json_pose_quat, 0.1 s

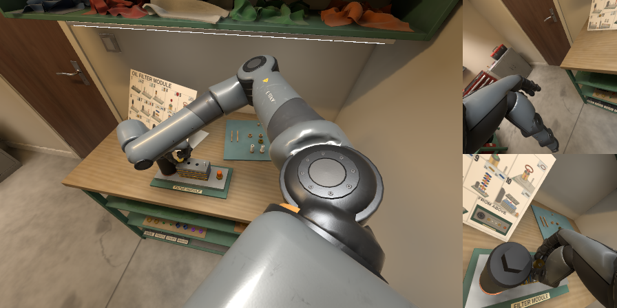R 539 -247 117, 0 0 -100, -4 -100 0, 19, tips 17 28 123, 25 63 124, 6 64 124, -13 41 57. L 542 273 254, 0 0 -100, -100 0 0, 96, tips 17 13 122, 29 -106 123, 6 -107 125, -18 -107 121. Base. Head -48 48. Camera 103 -58 624, 45 -50 -74, -74 -67 0
{"right": {"position": [0.539, -0.247, 0.117], "rotation": [0.001, 1.000, -0.020, -0.001], "gripper": 0.019, "thumb": [0.017, 0.028, 0.123], "index": [0.025, 0.063, 0.124], "middle": [0.006, 0.064, 0.124], "ring": [-0.013, 0.041, 0.057]}, "left": {"position": [0.542, 0.273, 0.254], "rotation": [0.001, 0.707, -0.707, 0.000], "gripper": 0.096, "thumb": [0.017, 0.013, 0.122], "index": [0.029, -0.106, 0.123], "middle": [0.006, -0.107, 0.125], "ring": [-0.018, -0.107, 0.121]}, "base": [0.000, 0.000, 0.000], "head": [-0.839, 0.839]}

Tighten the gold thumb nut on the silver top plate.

{"right": {"rotation": [0.000, 0.980, 0.199, 0.002], "gripper": 0.021, "thumb": [0.017, 0.027, 0.123], "index": [0.025, 0.064, 0.124], "middle": [0.006, 0.066, 0.124], "ring": [-0.013, 0.041, 0.058]}, "left": {"position": [0.542, 0.272, 0.254]}}
